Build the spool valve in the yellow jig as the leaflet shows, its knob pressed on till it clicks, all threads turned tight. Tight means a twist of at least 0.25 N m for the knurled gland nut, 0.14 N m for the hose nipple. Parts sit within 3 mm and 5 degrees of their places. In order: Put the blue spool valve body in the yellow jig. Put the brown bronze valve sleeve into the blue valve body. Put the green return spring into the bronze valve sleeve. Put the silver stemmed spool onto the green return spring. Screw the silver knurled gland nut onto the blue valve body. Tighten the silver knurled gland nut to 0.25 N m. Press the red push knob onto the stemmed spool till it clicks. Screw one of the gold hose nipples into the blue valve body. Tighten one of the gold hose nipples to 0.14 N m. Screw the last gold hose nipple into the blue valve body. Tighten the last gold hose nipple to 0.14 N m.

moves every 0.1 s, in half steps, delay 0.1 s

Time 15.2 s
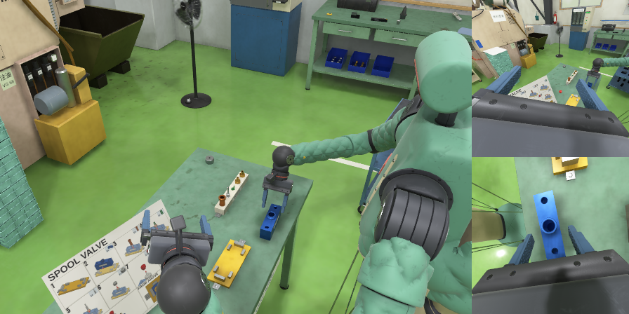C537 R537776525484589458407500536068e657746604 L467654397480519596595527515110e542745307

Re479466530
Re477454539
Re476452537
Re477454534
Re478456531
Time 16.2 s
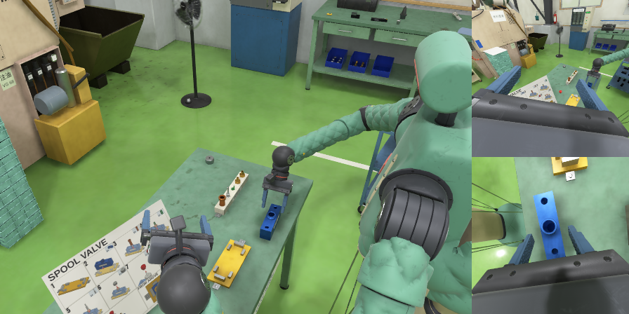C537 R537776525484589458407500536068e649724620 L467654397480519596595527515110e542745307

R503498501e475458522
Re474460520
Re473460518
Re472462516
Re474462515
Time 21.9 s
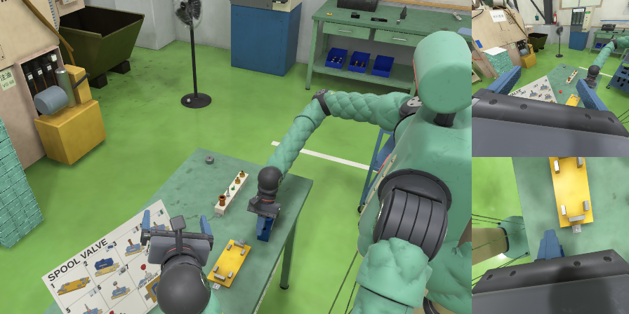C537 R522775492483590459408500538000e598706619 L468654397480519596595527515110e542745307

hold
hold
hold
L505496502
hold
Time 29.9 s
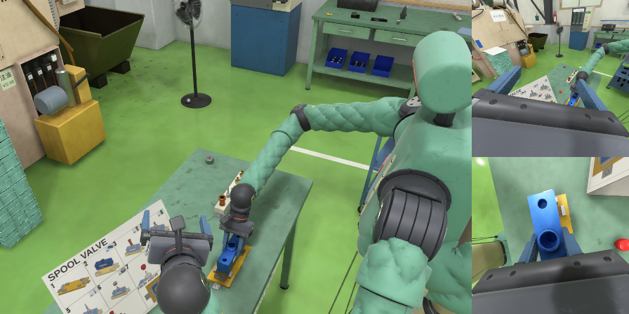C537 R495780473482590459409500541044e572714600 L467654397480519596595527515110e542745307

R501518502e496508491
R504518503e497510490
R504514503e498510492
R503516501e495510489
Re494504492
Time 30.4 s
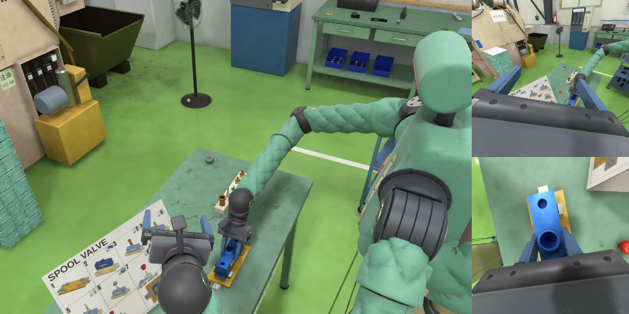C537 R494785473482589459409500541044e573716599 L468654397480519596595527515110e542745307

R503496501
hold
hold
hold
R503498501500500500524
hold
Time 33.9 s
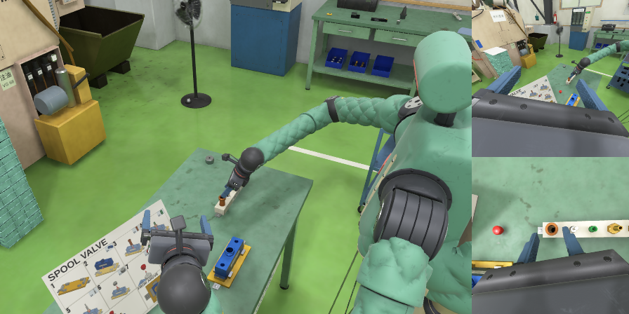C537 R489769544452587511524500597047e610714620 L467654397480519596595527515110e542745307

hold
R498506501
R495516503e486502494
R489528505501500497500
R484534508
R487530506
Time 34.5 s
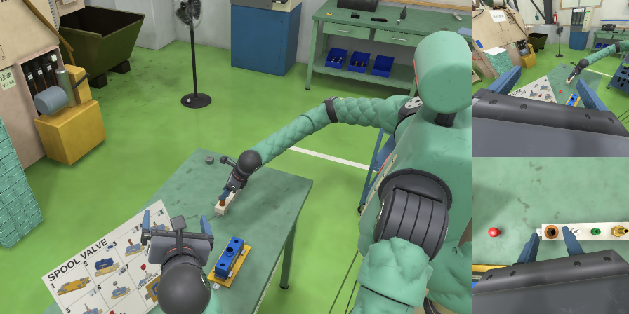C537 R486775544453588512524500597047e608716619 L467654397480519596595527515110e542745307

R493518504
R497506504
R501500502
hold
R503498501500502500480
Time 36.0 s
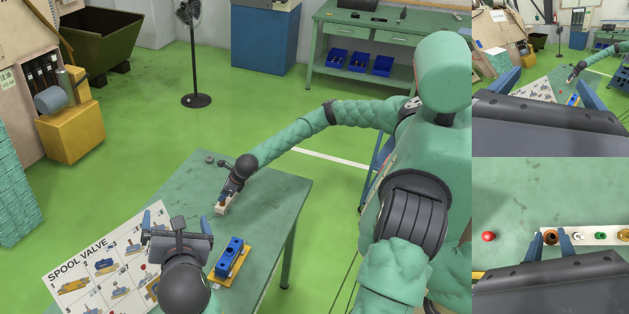C537 R485778545454588512525500597030e608717618 L467654397480519596595527515110e542745307

hold
R503484501501500502505
R503466501
R504438498500498500500
R504416491e482468509
R510410466500494500500e471468505
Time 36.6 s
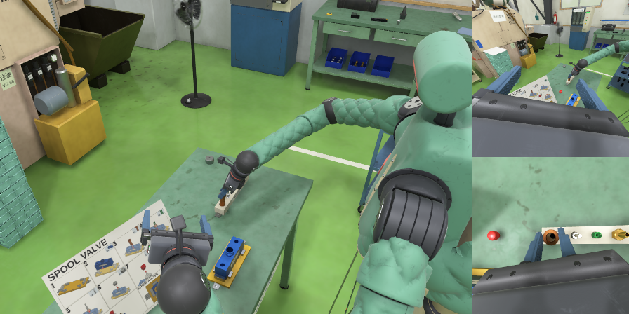C537 R485769545453587512524499597030e606713619 L467654397480519596595527515110e542745307

R516424438500488500500
R523454412500484500500
R527476397500482500500
R529494393500482500500e453522470
R529498393498480501500e452520466
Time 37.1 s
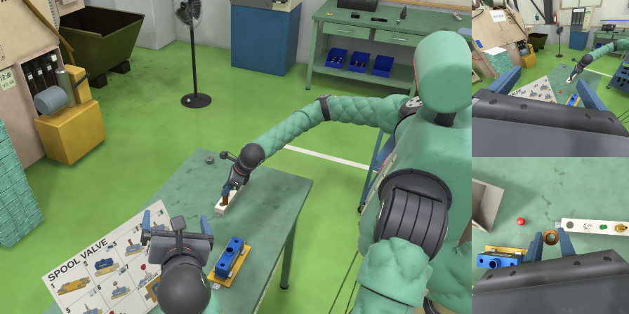C537 R489756527452588507513499599030e599712617 L467654397480519596595527515110e542745307

R531498393498480501500e450522463
R531498393500480500500e445524458
R530496391500480500500e443526453
R529496393500480500500e444526450
R527496402498482501500e446522451
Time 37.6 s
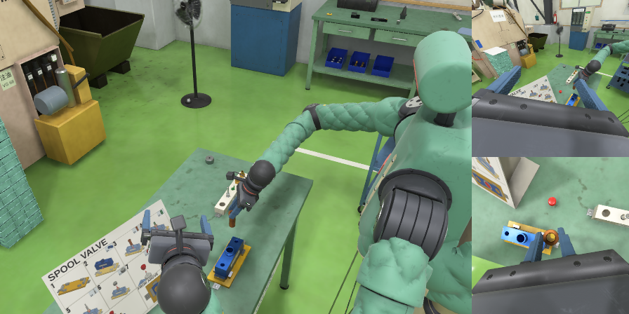C537 R497756494452587497493499600030e582719604 L467654397480519596595527515110e542745307

R526496409497484499500
R520496434500488500500
R513496460500492500500
R507498483
hold
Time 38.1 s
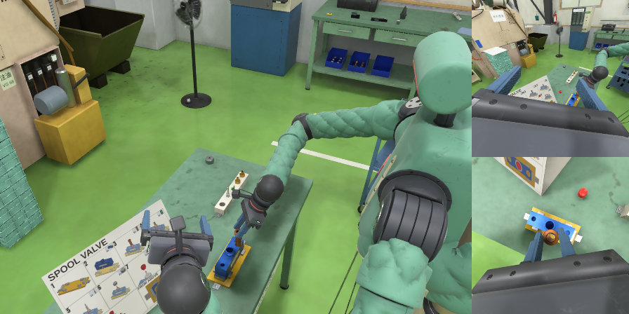C537 R501756476452588492482499598030e575723596 L467654397480519596595527515110e542745307

hold
hold
R503496501
hold
hold
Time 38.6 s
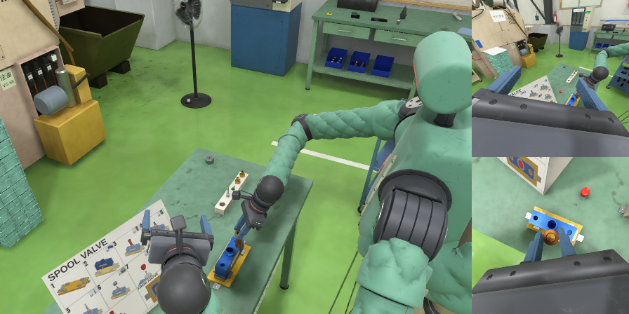C537 R502756475453588491482500598030e574723596 L467654397480519596595527515110e542745307

hold
hold
R490498498
R476498496
R466504495501500497500
R464510496
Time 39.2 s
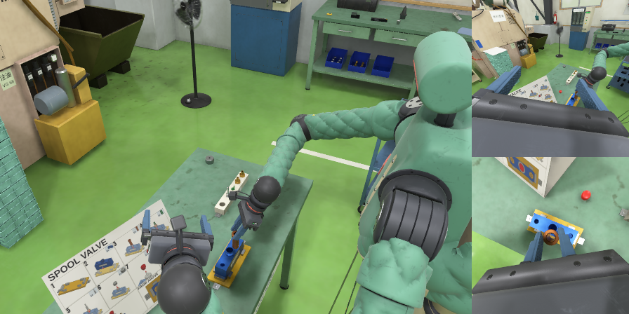C537 R498756475453588491482500598030e573723595 L467654397480519596595527515110e542745307

R476514496499498498500
R496516500
R504520503
R505526502
R503530501e501508493
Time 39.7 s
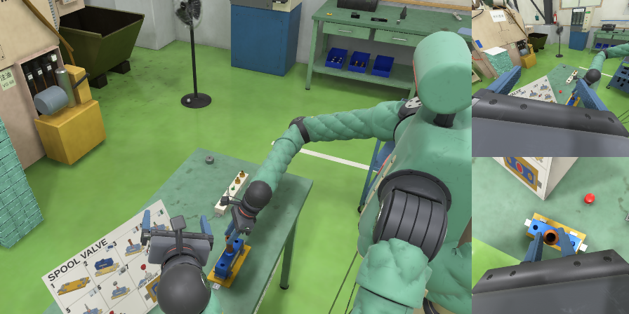C537 R493762474454588491481500598030e572724593 L467654397480519596595527515110e542745307

R502536499e503510492
R502536499e504514491
R503538501
R504528503
R503516501
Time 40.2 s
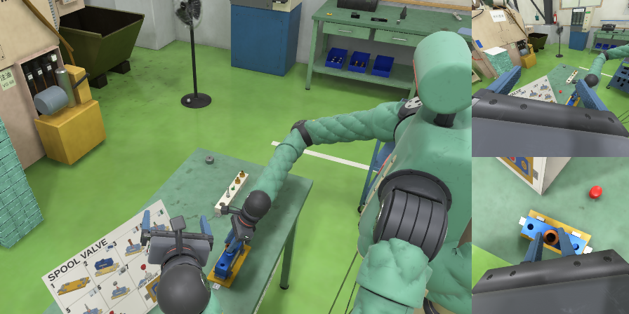C537 R493773474454589491481500598030e574728592 L467654397480519596595527515110e542745307

R503506501
hold
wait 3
R503498501500502500517
hold
R503498501500500500500
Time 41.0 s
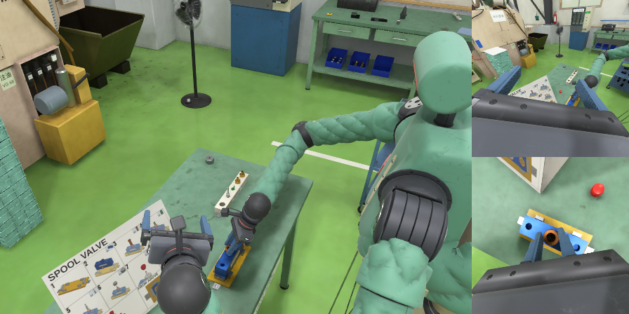C537 R493774474454589491482500598030e575729591 L467654397480519596595527515110e542745307

hold
hold
hold
R505490502
R507480501
R512464510500502500485
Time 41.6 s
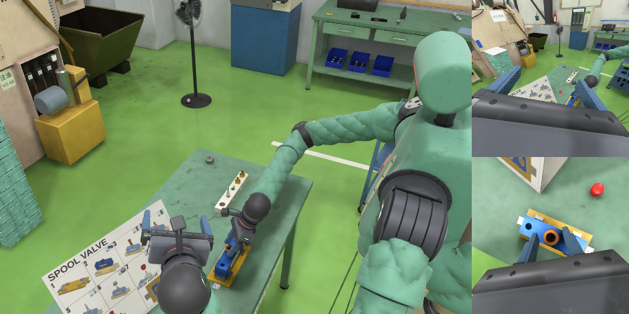C537 R493774474454589491481500598047e575729592 L467654397480519596595527515110e542745307

R519446524500504500500
R521450550500508500500e518470536
R517474579501514502500e540474549
R514496598501518502500e558482554
R515506605500520500500e566486552
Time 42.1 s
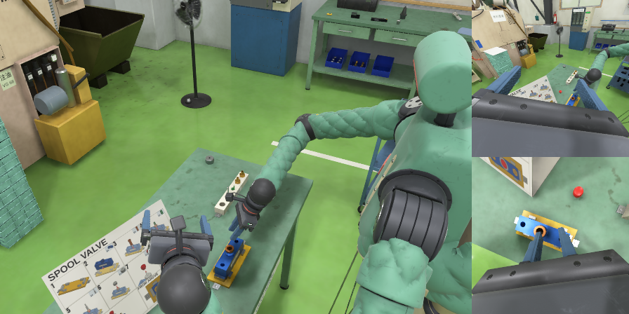C537 R497764485453588494488500599032e580724599 L467654397480519596595527515110e542745307

R512508604500520500500e565484548
R513508601501520502500e565484545
R513508606501520502500e569482544
R514506603500520500500e567482540
R514506607500520500500e566478538
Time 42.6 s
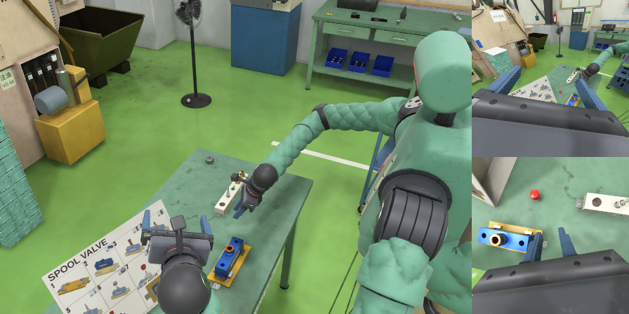C537 R500767513453588503506500600032e599719613 L467654397480519596595527515110e542745307

R515506606501520502500e564476535
R513508606501520502500e563478531
R513508601501520502500e556478528
R514508603501520502500e556476526
R513506606500520500500e555474524
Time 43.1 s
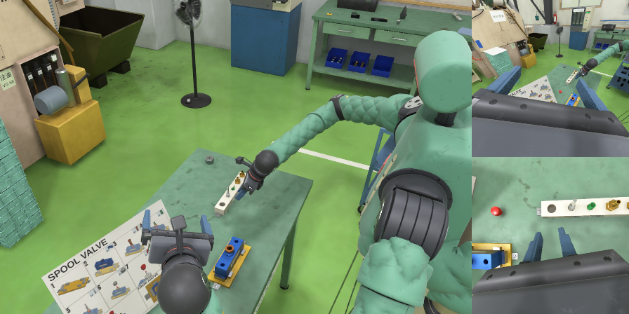C537 R503769541453588512525500597032e618713623 L468654397480519596595527515110e542745307

R506510600500518500500e544482516
R491516585501514502500e522488509
R482518563501508502500
R480514537500504500500
R487508518
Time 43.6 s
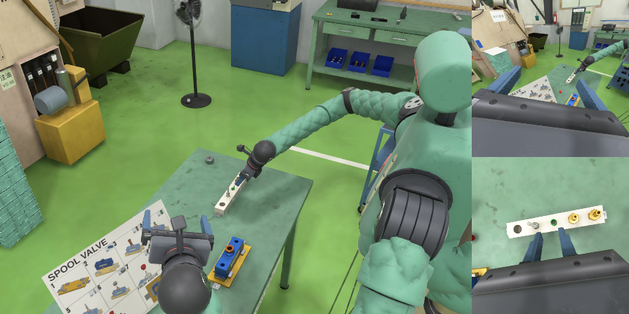C537 R501774566455587519538500592032e628708627 L467654397480519596595527515110e542745307

hold
hold
hold
R503498501
hold
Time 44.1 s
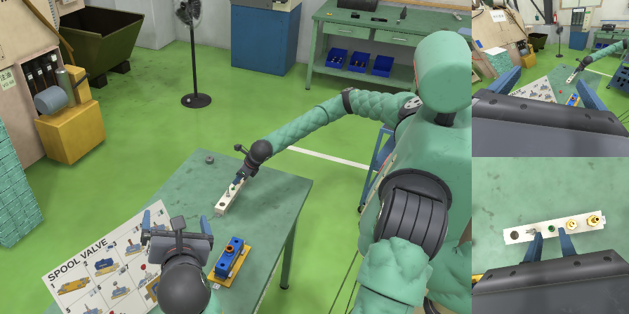C537 R500774567455587519539500592032e628708627 L467654397480519596595527515110e542745307

hold
hold
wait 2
R499506503
R493518504
R487532506
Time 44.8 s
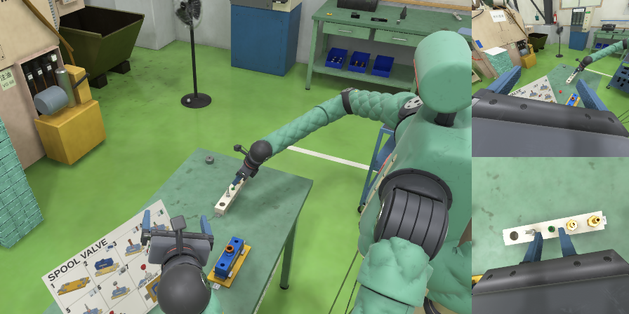C537 R499776567455587519539500592032e628708627 L467654397480519596595527515110e542745307

R484538508
R487532509
R489522505
R496510504
hold
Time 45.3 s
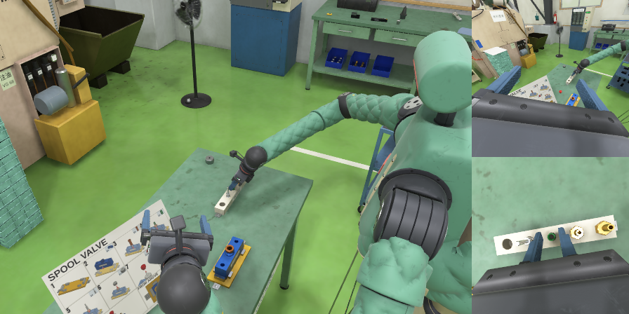C537 R495784569455588519539500592032e625713624 L467654397480519596595527515110e542745307

hold
R504498500500500500481
hold
hold
hold
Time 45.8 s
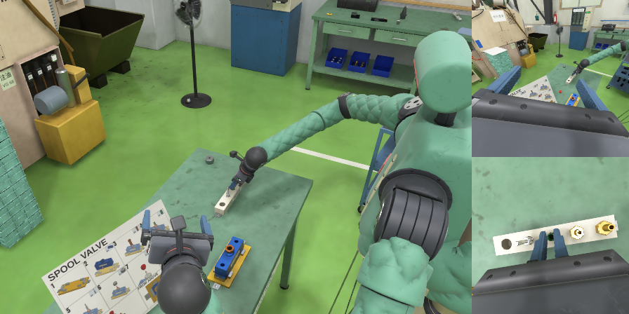C537 R496784569455588519539500592014e625713625 L467654397480519596595527515110e542745307

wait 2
R501484502
R502468499
R504444494e490480507
R504426485500498500500e488472511
R504420460501492502500e478478505
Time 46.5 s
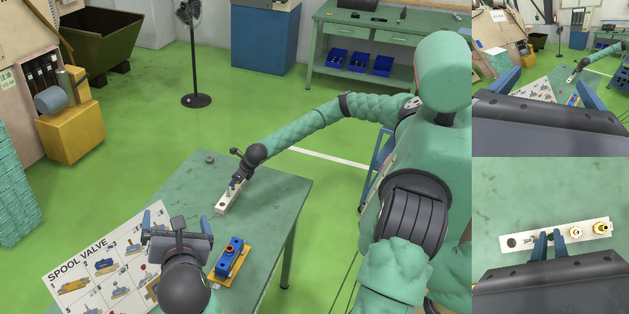C537 R496776568455587519539500592014e624708626 L467654397480519596595527515110e542745307

R506430432500488500500e468490498
R507454411500484500500e456506488
R508478400500482500500e453518481
R509492393500480500500e448524477
R508496391500480500500e445530472
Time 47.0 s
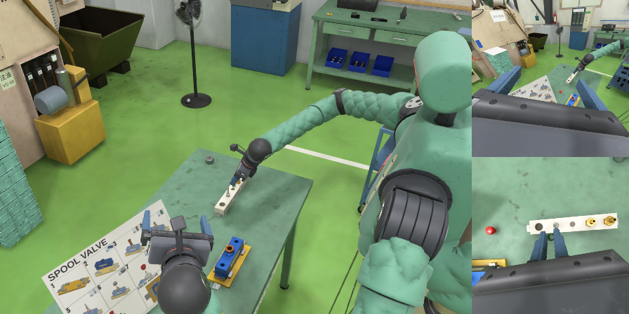C537 R497763550453587514528500596014e617708625 L467654397480519596595527515110e542745307

R510498394500480500500e444530470
R510498392498480501500e441526467
R510498394498480501500
R510498394500480500500
R510498392500480500500
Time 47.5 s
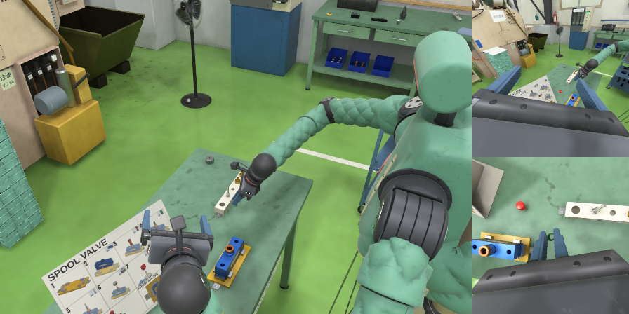C537 R498763518451587504508500600014e600717615 L467654397480519596595527515110e542745307

R510498390500480500500e432526454
R510498392500480500500e431522452
R510498396500480500500e436522449
R510496403498482501500e440522447
R510496412498484501500e446518451
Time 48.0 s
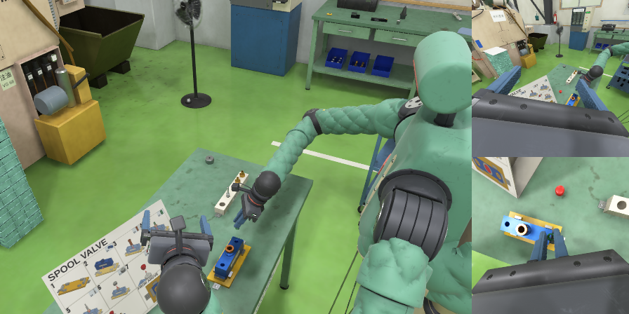C537 R500763491451587496491499600014e586723604 L467654397480519596595527515110e542745307

R507498438500488500500
R505498462500492500500
R505498484
hold
hold
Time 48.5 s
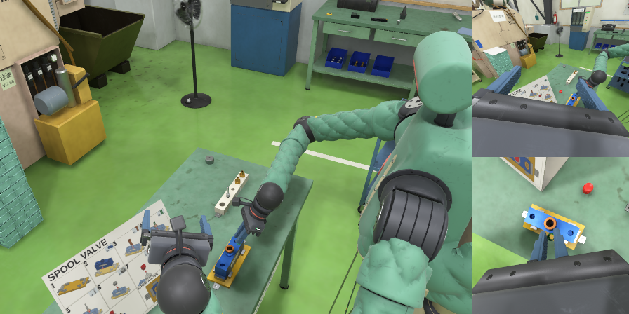C537 R501764476452587491481500598014e577726596 L467654397480519596595527515110e542745307

hold
hold
hold
hold
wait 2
R491498500
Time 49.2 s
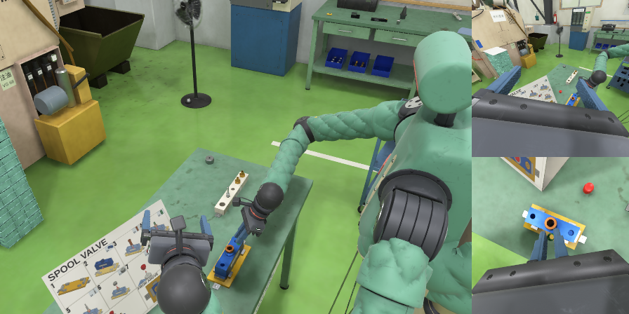C537 R501763475452587491481500598014e577726596 L467654397480519596595527515110e542745307

R479500497
R468506494498500501500
R463510494
R476514496
R491516500
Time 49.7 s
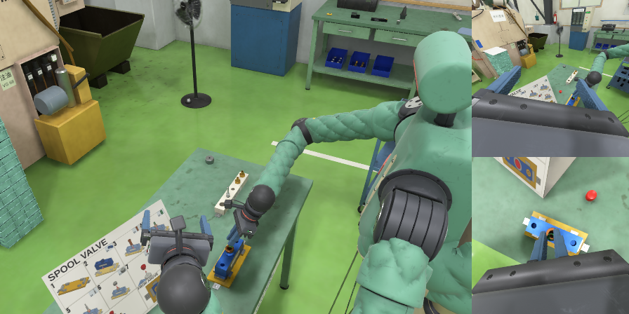C537 R494766474452587490481500598014e574726593 L467654397480519596595527515110e542745307

R503518501
R505520502
R503518501
R503514501
R503508501
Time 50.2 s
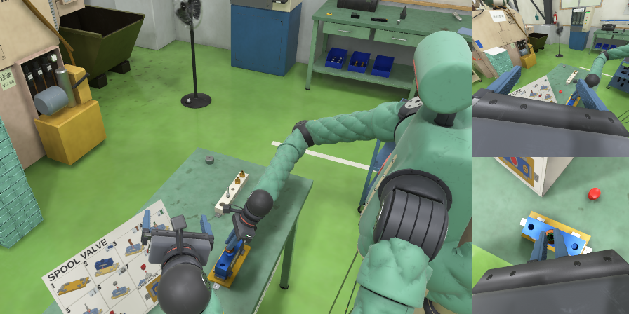C537 R493771474452587490481500598014e576729592 L468654397480519596595527515110e542745307

hold
hold
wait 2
R503496501500500500518
hold
hold
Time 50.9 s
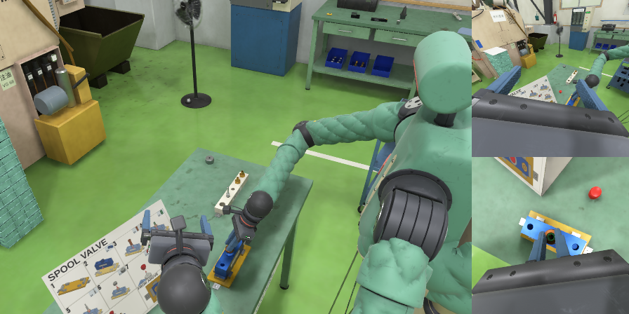C537 R493772474452587490481500598032e576729592 L467654397480519596595527515110e542745307

hold
R504490500
R507478501e490488503
R511464517500502500496e496480515
R514452542500506500500e513474529
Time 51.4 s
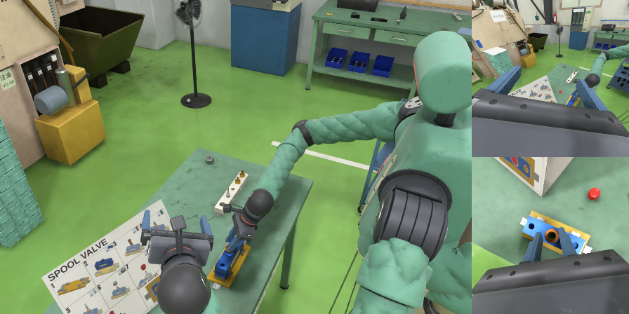C537 R494769475452587490481500598032e575728593 L467654397480519596595527515110e542745307

R514460569500512500500e532476542
R509484594500518500500e549478549
R505504607500520500500e560482553
R501508614500520500500e564480551
R501508614500520500500e562478547
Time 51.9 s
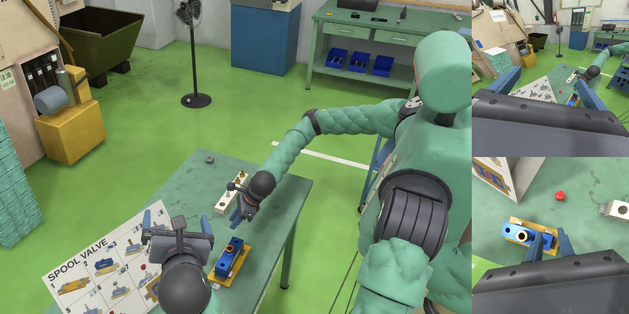C537 R496764500451587498497501600028e590721608 L468654397480519596595527515110e542745307

R502508611500520500500
R503508613502522499500
R503506613502522499500
R505508612500520500500e557476534
R505508612500520500500e555474533
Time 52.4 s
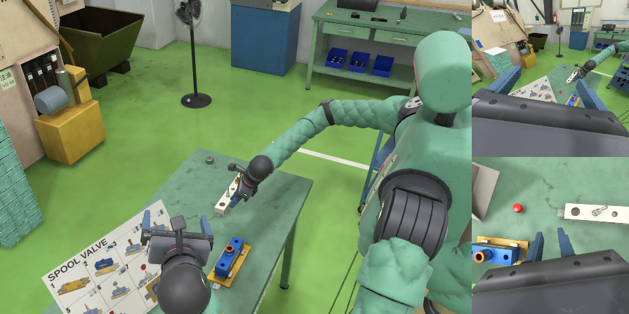C537 R496767531452587508516500599028e608715619 L467654397480519596595527515110e542745307

R503508608500520500500e547476526
R504508601500518500500e542478521
R504504583500516500500
R502502553500510500500
R502500530502506499500
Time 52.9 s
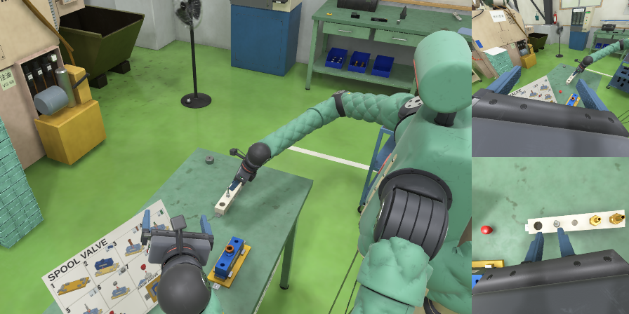C537 R496769553454588514530501595028e619710624 L467654397480519596595527515110e542745307

hold
hold
hold
hold
hold
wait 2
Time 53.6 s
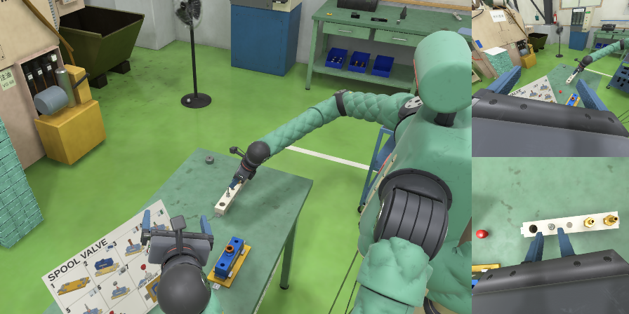C537 R496769556455588516532500595028e620709625 L467654397480519596595527515110e542745307

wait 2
R497508504499500503500
R489520505
R483534506
R479538508
R484536508
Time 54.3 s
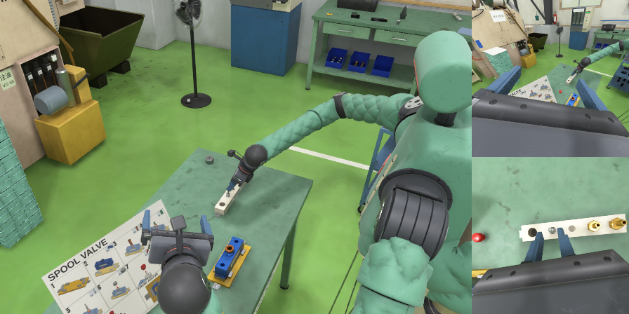C537 R493775557454587515532500595028e619712624 L467654397480519596595527515110e542745307

R489526505
R495510503
R501500502
hold
R503498501500500500478
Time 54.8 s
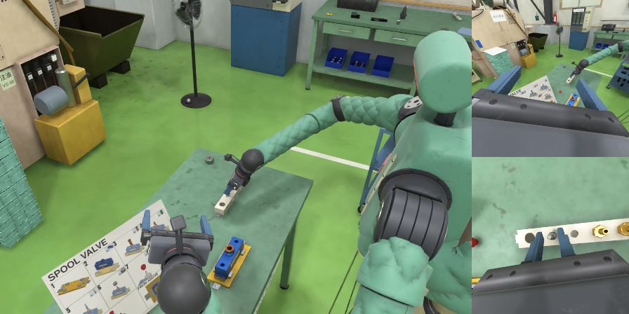C537 R491780558454587515532500595028e618714622 L467654397480519596595527515110e542745307

hold
hold
hold
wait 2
R503484501
R503466501e491486504
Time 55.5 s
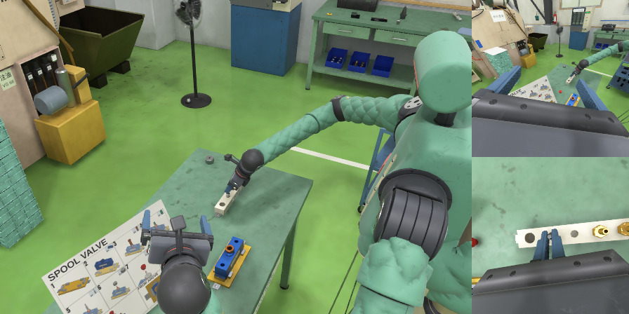C537 R491780558454587515532500595007e618714622 L467654397480519596595527515110e542745307

R504438498e489474510
R504418491500498500500e488470511
R507406470501494502500e479472506
R510418444500490500500e469482500
R512440418500486500500e457496490
